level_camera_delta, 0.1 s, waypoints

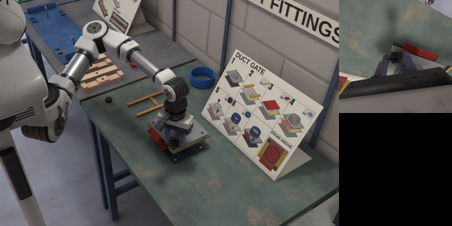R 24 929 940, 0 100 0, -92 0 40, 40. Base. Camera 1030, 0 65 76, 100 -1 0

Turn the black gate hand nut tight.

R500500500500461500481 B499500500
